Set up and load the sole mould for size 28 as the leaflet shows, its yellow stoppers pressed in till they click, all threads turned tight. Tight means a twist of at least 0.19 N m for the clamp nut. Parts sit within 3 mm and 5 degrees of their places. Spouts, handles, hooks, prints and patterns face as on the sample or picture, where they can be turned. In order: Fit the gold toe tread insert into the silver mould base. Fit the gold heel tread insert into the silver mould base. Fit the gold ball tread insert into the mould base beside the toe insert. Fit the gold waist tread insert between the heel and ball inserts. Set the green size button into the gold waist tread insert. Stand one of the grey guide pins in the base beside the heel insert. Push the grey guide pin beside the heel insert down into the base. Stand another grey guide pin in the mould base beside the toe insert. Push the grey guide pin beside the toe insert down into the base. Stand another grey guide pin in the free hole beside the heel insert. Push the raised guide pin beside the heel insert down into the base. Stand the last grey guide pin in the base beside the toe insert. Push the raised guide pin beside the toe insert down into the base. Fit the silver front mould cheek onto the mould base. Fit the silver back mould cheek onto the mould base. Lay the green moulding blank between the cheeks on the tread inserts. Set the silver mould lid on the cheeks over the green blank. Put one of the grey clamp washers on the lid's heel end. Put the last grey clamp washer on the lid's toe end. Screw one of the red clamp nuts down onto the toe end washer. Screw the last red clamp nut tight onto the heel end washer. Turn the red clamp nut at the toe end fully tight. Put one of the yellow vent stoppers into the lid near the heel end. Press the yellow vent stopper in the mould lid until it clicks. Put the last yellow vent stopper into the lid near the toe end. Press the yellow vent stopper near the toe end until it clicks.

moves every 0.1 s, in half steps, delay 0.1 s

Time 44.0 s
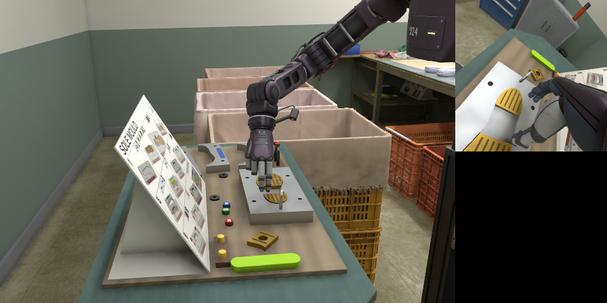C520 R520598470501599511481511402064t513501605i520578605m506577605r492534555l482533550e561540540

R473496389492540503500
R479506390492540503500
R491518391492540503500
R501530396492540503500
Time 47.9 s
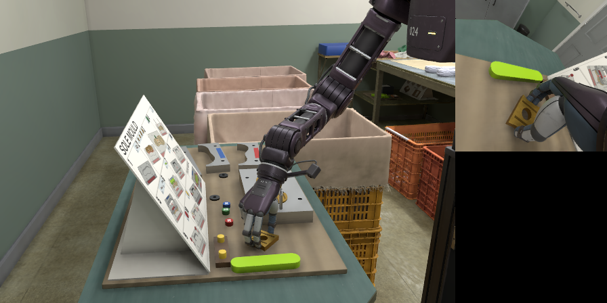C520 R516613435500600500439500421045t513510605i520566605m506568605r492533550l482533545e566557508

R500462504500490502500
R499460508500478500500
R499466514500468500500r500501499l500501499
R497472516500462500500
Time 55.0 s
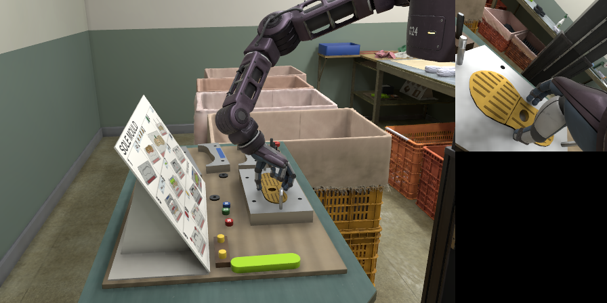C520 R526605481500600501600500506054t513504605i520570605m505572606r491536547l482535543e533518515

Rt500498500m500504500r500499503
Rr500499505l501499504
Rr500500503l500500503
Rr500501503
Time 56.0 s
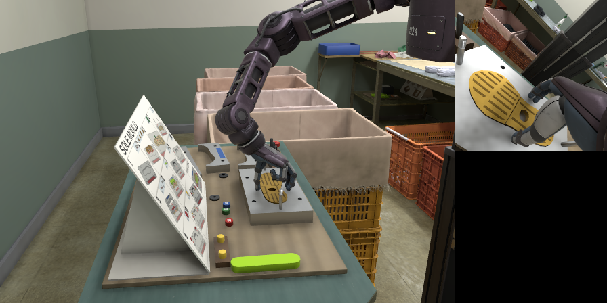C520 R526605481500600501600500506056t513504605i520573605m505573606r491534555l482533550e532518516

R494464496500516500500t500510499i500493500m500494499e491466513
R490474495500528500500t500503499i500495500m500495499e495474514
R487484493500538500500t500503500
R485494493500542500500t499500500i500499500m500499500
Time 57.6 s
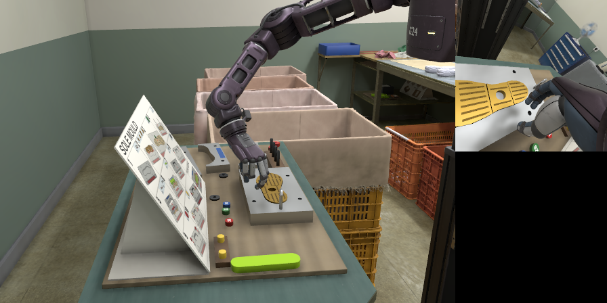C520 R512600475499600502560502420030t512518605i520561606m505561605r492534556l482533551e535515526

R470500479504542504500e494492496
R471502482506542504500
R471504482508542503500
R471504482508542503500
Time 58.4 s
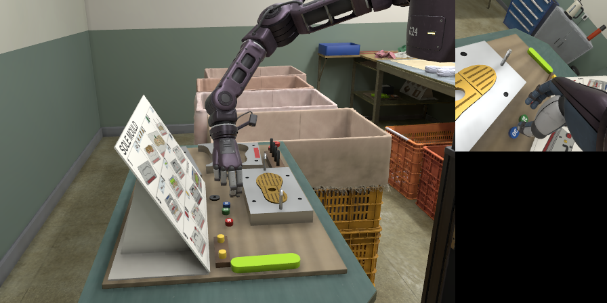C520 R500602469500599512507512401030t512518605i520561606m505561605r492534556l482533551e532513521

R485506491510540501500
R489504493510542499500e488480479
R493504493508542499500e491482483
R495502494506542498500e491484483
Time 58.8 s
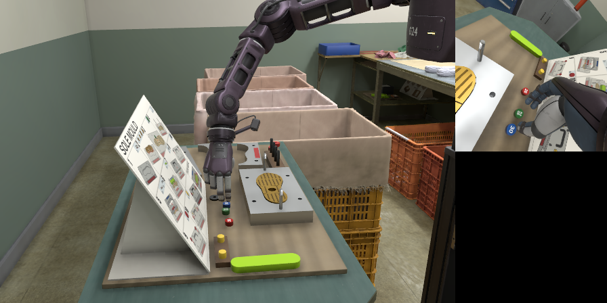C520 R497603468504598518481518404030t512518605i520561606m505561605r492534556l482533551e530509517

R496502496506544500500e493484487
R498500496504544500500
R500500496500544500500e495482492
R502500496498542500500e502496506
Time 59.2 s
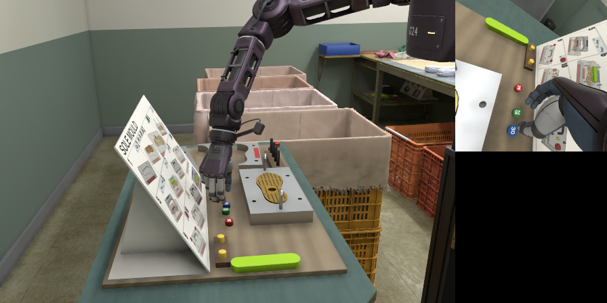C520 R496603467510598519455521413030t512518605i520561606m505561605r492534556l482533551e528505514

R504502498494542503500e515524535
R504502500491542507500e528548554
R504502500489542511500
R502502500489542513500
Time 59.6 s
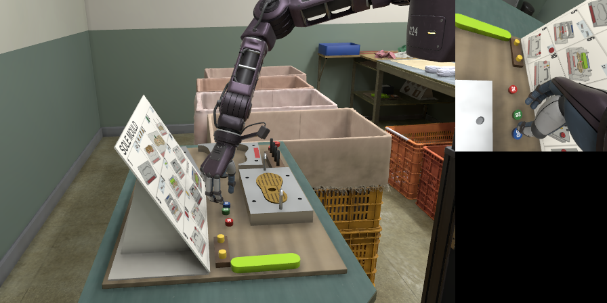C520 R497604467512599512432517428030t512518605i520561606m505561605r492534556l482533551e533512522

R502504500489540515500
R502508498489540515500
R504512500491536513500
R504516500493530511500
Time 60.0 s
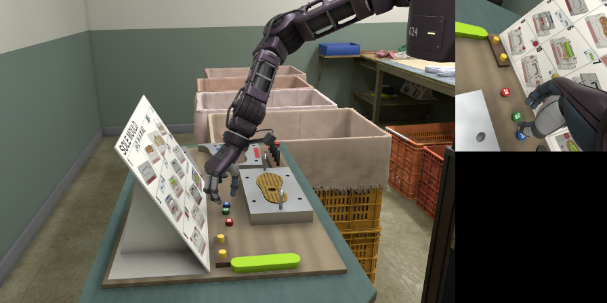C520 R497605467505600502415505448030t512518605i520561606m505561605r492534556l482533551e540523529

R502518498497522508500
R502518496500514506500
R502512496
hold
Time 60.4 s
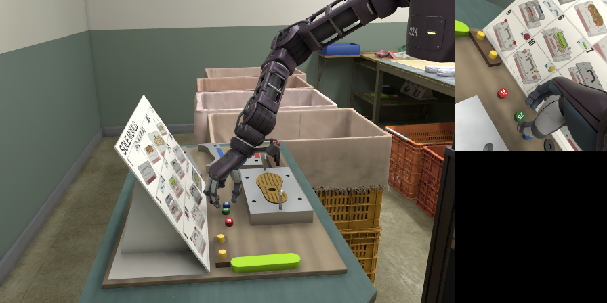C520 R497608467500600500408500460030t512518605i520561606m505561605r492534556l482533551e543529528

R502500500500500500500
hold
hold
R500508498
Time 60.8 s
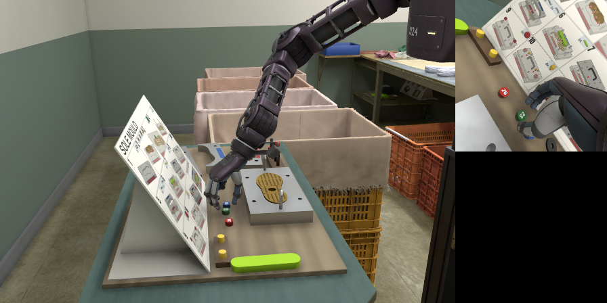C520 R497609467500600500408500460030t512518605i520561606m505561605r492534556l482533551e543529528

R502518498500502500500
R502522498
R502516498500502500500
R500510498500502500500
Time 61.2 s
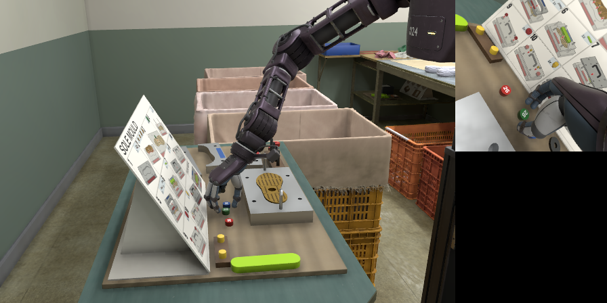C520 R497612467500600500408500461030t512518605i520561606m505561605r492534556l482533551e544531527

hold
hold
hold
Rt500506500i500493500m500495500
hold
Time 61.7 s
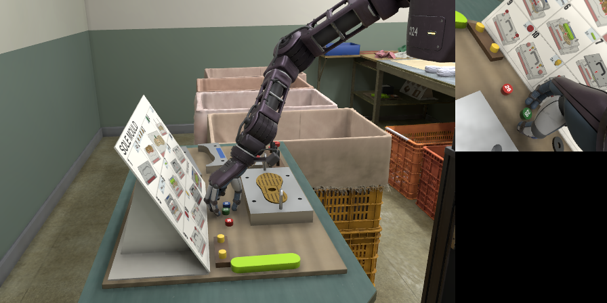C520 R497613467500600500408500462030t512518605i520561606m505561605r492534556l482533551e544532526

Rt500506500i500493500m500494500
Rt500505500i500493500m500494500
Rt500505500i500493500m500494500
Rt500505500i500493500m500494500
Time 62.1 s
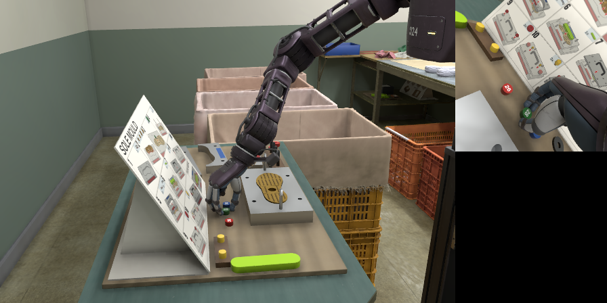C520 R497613467500600500408500462016t513524605i520552606m505553606r492534556l482533551e544531526

Rt500500499i500498499m500494500
Rt501505498i500495498m500498499r500500499l500500499
Rt501511497i499494498m500497498r500500498l501500498
Rt501514496i499494498r500500497
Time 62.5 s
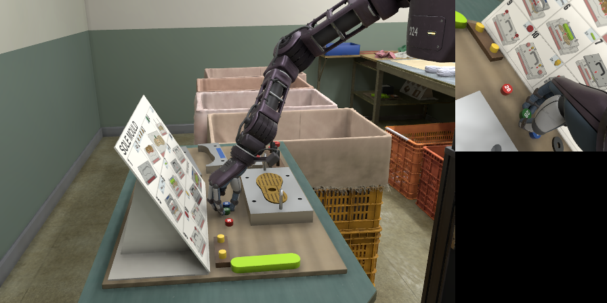C520 R497613467500600500408500462013t512524605i520549606m506550606r492534556l482533550e544531526

R502498498t501511497l501500498
Rt502509498r500500498l501500498
Rm499496498r500500498
Rr500500498l500500498
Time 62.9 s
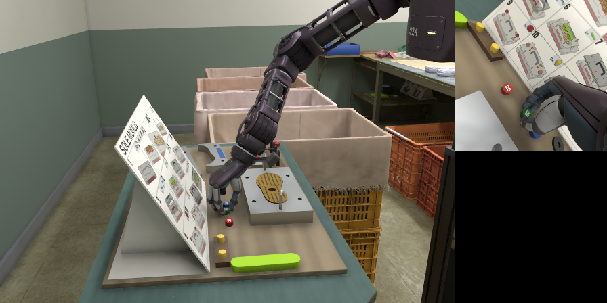C520 R497613467500600500408500462012t512525604i521550606m506551606r492534553l483533548e544531526

hold
R502496498r500500498l500500498
R502482498500498500500
R504466500500494500500
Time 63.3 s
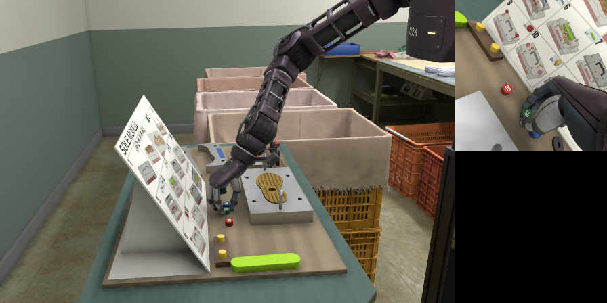C520 R497612467500600500408500462012t512525605i521549606m505550605r492533551l482533546e544531527

R508460503500484500500
R514462505500474500500t502510497r500501499l500501499e490458527
R515468507500464500500
R517474509500460500500t502511497i498493498r500501499
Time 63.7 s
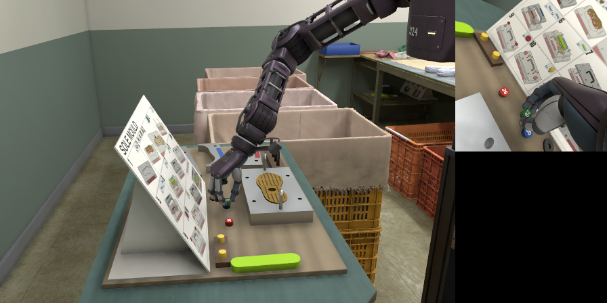C520 R499605468500600500413500451012t512525605i521550606m505550605r492534550l482533545e542524532

R519480510500458500500r500501498l500501499
R519482512500458500500
R521484510500456498500l500501499
R521486510500458498500r500501499
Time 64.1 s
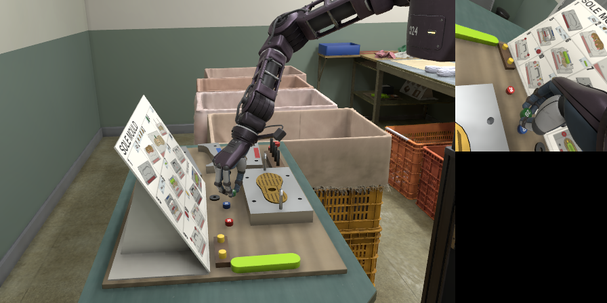C520 R502602470500600500430500429012t512526604i520550606m505550605r492535548l482534544e540516535

R523488510500458498500
R527492510500458500500t502512497i499492497m500496498
R531494513500458500500
R535498513500458500500
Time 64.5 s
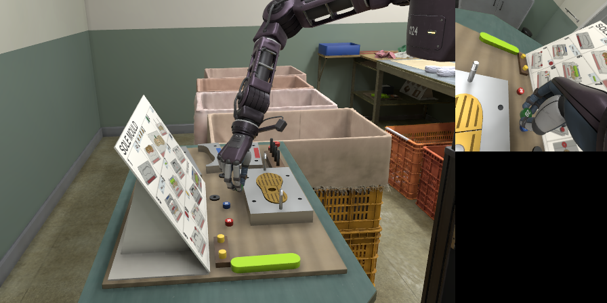C520 R506600472500600500452500412012t512526605i520549606m505550605r492536547l482535543e536506534

R535500511500458500500
R533502511500458500500
R529498508500458500500e486476479
R527496510500458498500e493486489
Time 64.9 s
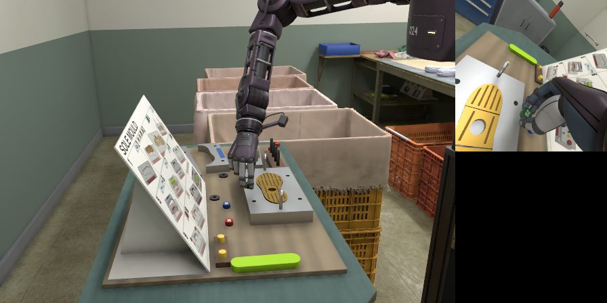C520 R513600475500600499478499402011t512526605i521549606m505550605r492536547l482535543e532500529

R531496515500458498500e500492502
R537494519500458498500e503494508
R541496519500458500500e507498515
R541498519498458500500
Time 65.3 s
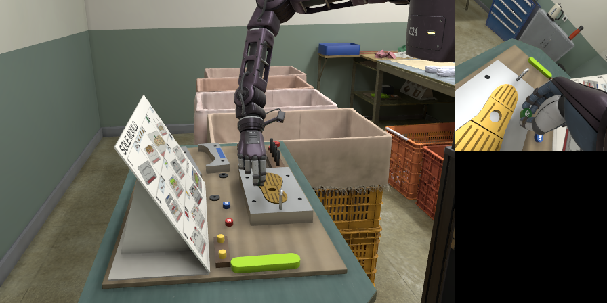C520 R519599478501600499506499400011t512526605i521549606m505550605r492536547l482535543e533499531

R537508517498462500500
R529516514500468500500e504516502
R519522508500480500500e504526500
R512524503500490500500e506528502
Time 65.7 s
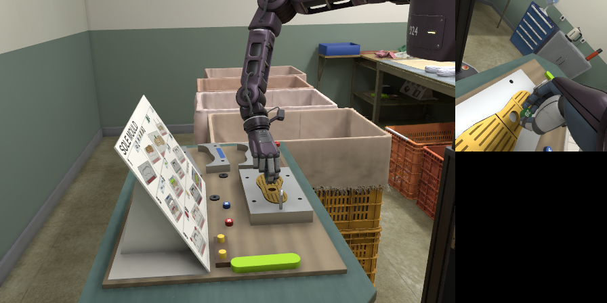C520 R525601481501600499530498405011t512526605i521549606m505550605r492536547l482535543e534502531

R506516500e506520504
hold
R500500498500500500500
hold
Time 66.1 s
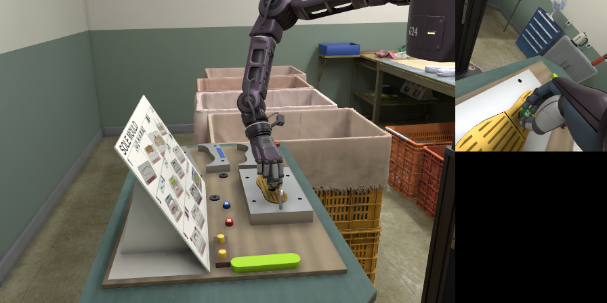C520 R526604482501600498532498405011t512526605i521549606m505550605r492536547l482535543e534504532

hold
hold
R500500498502500496500
R500502498502500494500i498491497m500496499
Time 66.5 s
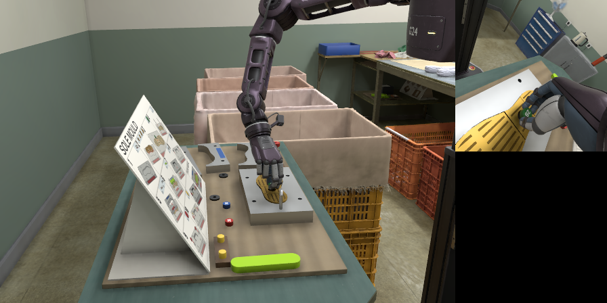C520 R526604481502600499532498405011t512526605i521549606m505550605r492536547l482535543e534504531

R500502498502500494500
hold
hold
hold
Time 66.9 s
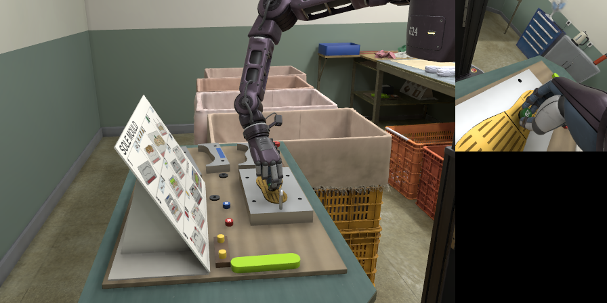C520 R526604481505600500532498405011t512526605i521549606m505550605r492536547l482535543e534505530

R502500498e505508508
R502502498
R502506498
R500508498
hold
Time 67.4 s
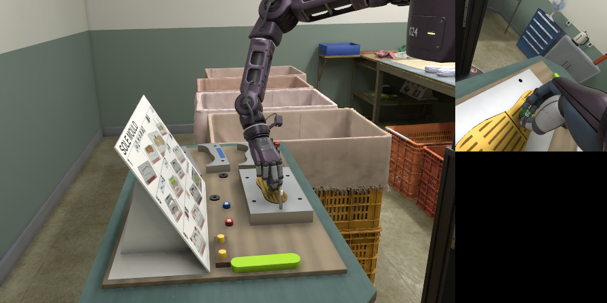C520 R526605481505600500532498405011t512526605i521549606m505550605r492536547l482535543e534506531

R502500498
hold
hold
hold
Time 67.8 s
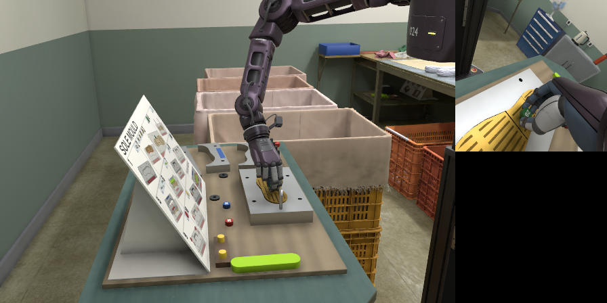C520 R526605481505600500532498405011t512525605i521549606m505550605r492536547l482535543e534506531

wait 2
Rt502510498i498493498m500497499
Rt501504499i499497499m500499499
Rt500499500i500501500m500501500
Rt500497500i500503500m500503500
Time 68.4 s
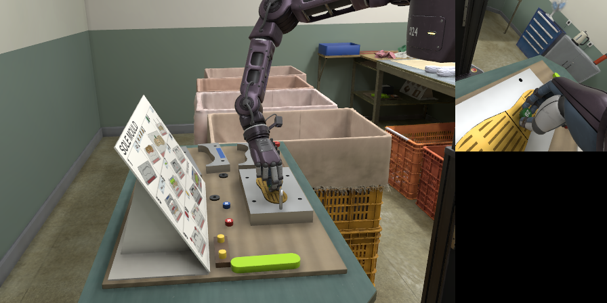C520 R526605481505600500532498405013t512525605i521550606m505551605r492536547l482535543e534506531

Rt500495500i500505500m500505500
Rt500492500i500511499m500509500r500499503l500499503
Rt500491500i500508499m500507500
Rm500504500r500498504l500498505
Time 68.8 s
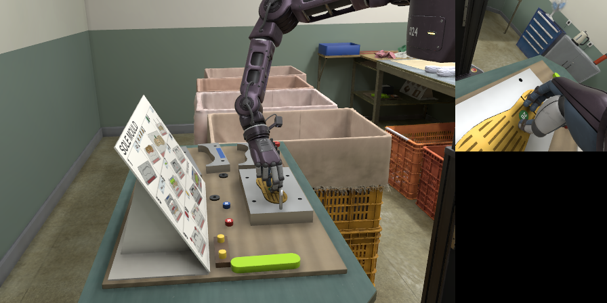C520 R526605481505600500532498405027t512519605i521559605m505559605r492535549l482534545e534506531

Ri499500500r500499505
Rt501497499l501499503
hold
Rt501499500r500500502l501500501
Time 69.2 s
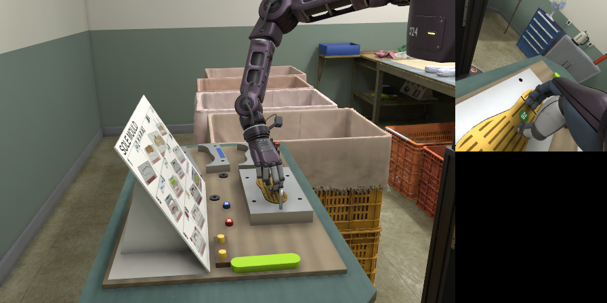C520 R526605481505600500532498405032t513515604i520559605m505560605r492534554l482533549e534506531

Rt500503501l500500501
Rt500505501
hold
Rt500505500
hold
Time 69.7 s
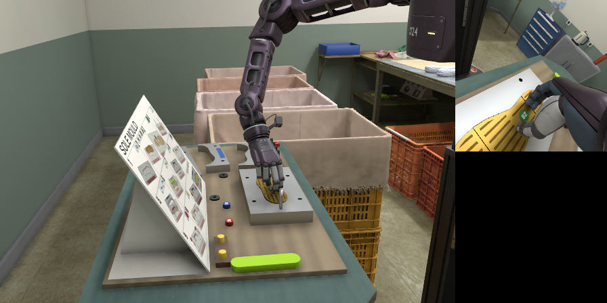C520 R526605481505600500532498405029t513518605i520559605m505560605r492534555l482533550e534506531

Rt499504499
hold
hold
R502482500498500500500t500503500i500497500m500497500
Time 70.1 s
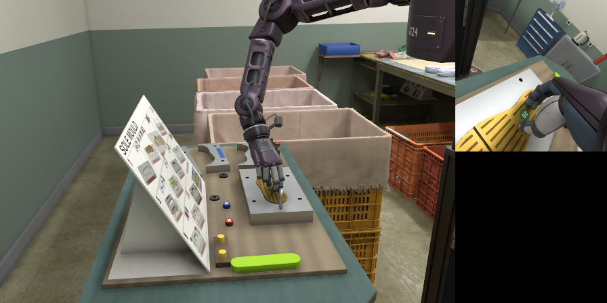C520 R526605481505600500532498405025t512522604i520559605m505559605r492534555l482533550e534506531

R502466504498504500500t501510498i500494499m500495499r500500499l500500499e508480525
R503458518496514500500t502521493i499489497m500489496r500500498l500500498e524478552
R507462533494526500500t503526490i498486496m500487495r500500497l501500498e540488572
R510470545492534499500t499492502i500503501m500502501r500500501l500500501e553492583
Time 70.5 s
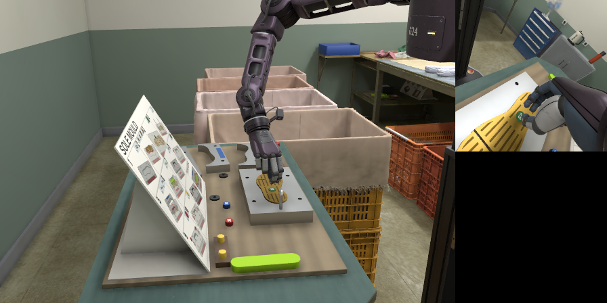C520 R526599484505600497524496403000t514539599i519549603m505549602r492534554l482533548e538503539

R512474549490538499500e563498583
R512480549490538499500e572506580
R510482549490540499500e576506575
R512484551492540499500
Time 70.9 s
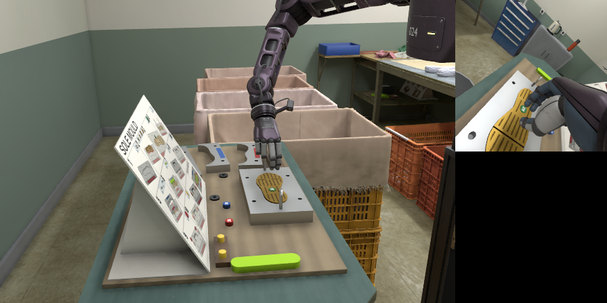C520 R528594494504599489499489401020t512524604i519556605m505556605r492534555l482533550e551503554

R510484551492540501500
R512484549494540502500
R510484545494540503500
R511482541496540502500
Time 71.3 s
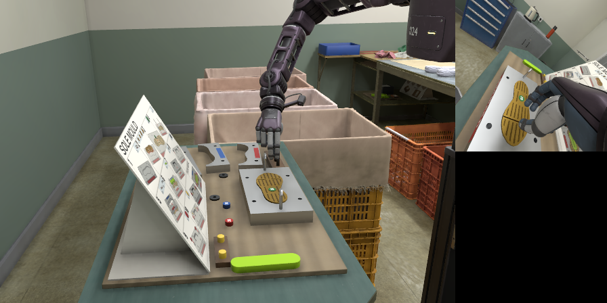C520 R530591503499599484473485405021t512523604i519556605m505556605r492534555l482533550e565502564

R509482537498540502500
R506484529498540502500
R504486520500540502500
R503490516500540500500
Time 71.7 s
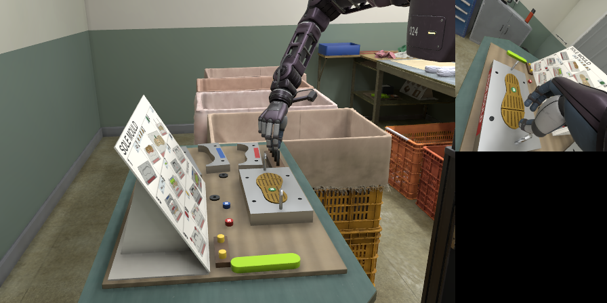C520 R531588510493598484449483416021t512523604i519556605m505556605r492534555l482533550e575501569

R503492514502542500500
R505496518504542498500
R504496520504540498500
R504498522504540496500
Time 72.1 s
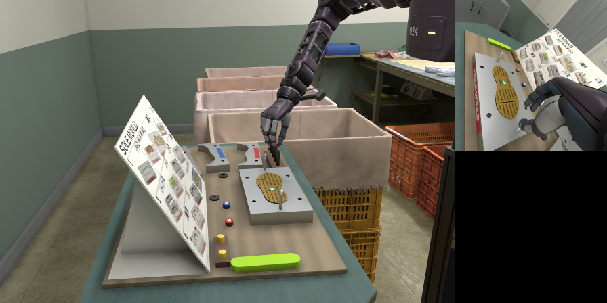C520 R532587514490599488428485432021t512523604i519556605m505556605r492534555l482533550e582501571

R504500524504540496500
R504502526504540494500
R506504527504540494500
R506506529505540492500
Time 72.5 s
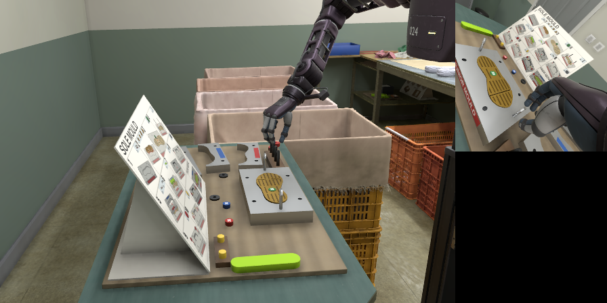C520 R533588519491599493412489454021t512523604i519556605m505556605r492534555l482533550e585500572

R506508529507538493500
R506510529507538491500
R506514527505538490500
R506518525503536490500
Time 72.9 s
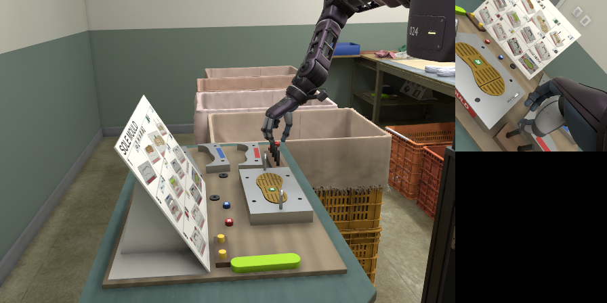C520 R534590525496600498403496477021t512523604i519556605m505556605r492534555l482533550e585500572

R504522522503530492500
R503522514502520494500
R502522506500512496500
R500514502
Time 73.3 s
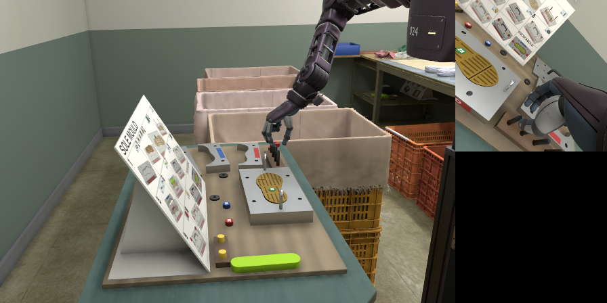C520 R535594529500600499400500493021t512523604i519556605m505556605r492534555l482533550e584503571

hold
R500500498
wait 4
R498500496
hold
hold
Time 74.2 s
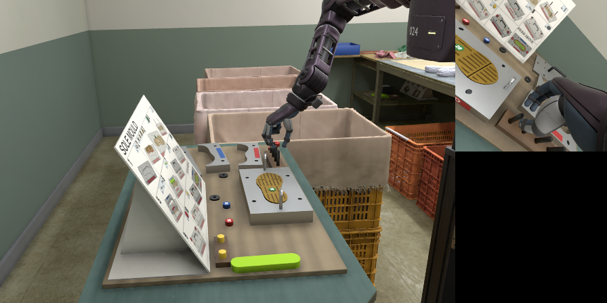C520 R535595529500600499400500493021t512523604i519556605m505556605r492534555l482533550e583504571

hold
R500512498502500500500
R500524498
R502530498502502500500
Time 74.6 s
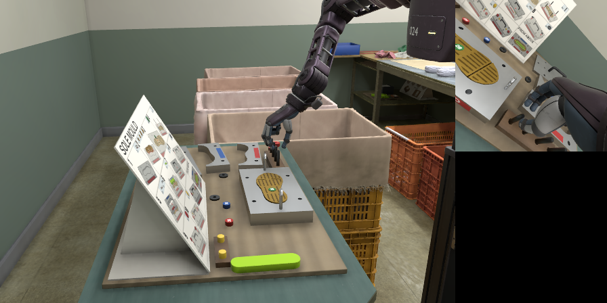C520 R535597529500600500400500493021t512523604i519556605m505556605r492534555l482533550e583505571

R502524500
hold
R500504498
R500500498
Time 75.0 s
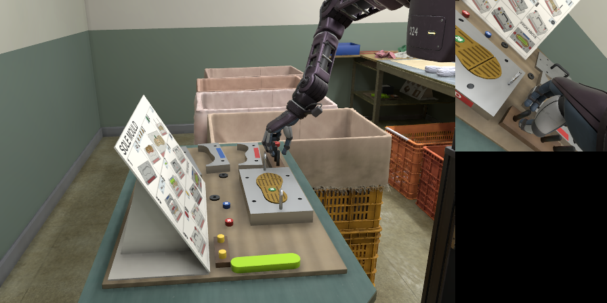C520 R535600529500600500400500494021t512523604i519556605m505556605r492534555l482533550e582507570

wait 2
Rt500505500i500495500m500495500
hold
Ri500495500m500495500
Rt500504500i500495500m500495500
Rt500504500i500495500m500495500
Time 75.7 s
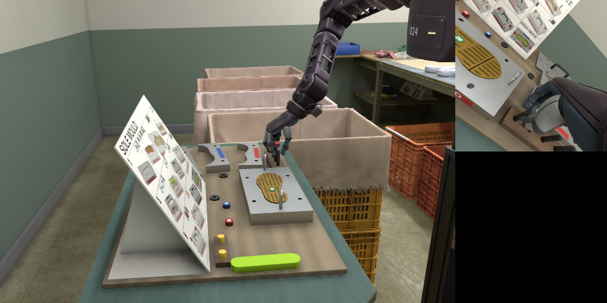C520 R535600529500600500400500494011t512527604i519551605m505551605r492534555l482533550e582507570

Rt500504500i500494500m500495500
Rt500504500i500494500m500495500
Rt501500500i500497500m500495500
Rt501503499i500498499m500499499
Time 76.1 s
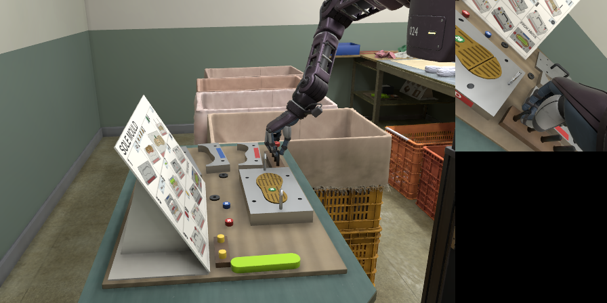C520 R535600529500600500400500494003t512530605i520546606m505546606r492534555l482533550e582507570

Rt501508497i499496498m500498498r500500498l501500499
Ri499497498m500500498l501500498
Ri499496499m500498499r500500497
Rm500497499l500500498
